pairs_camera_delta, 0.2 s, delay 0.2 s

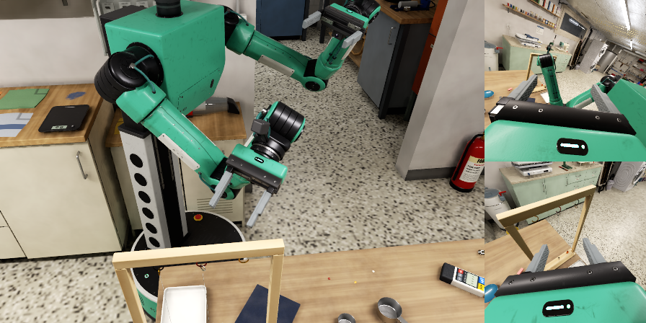R -18 94 689, -48 83 -29, -87 -44 21, 70. L 213 -327 928, -64 53 -56, -76 -54 36, 110. Camera 905, 0 -79 -61

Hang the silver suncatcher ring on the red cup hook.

done
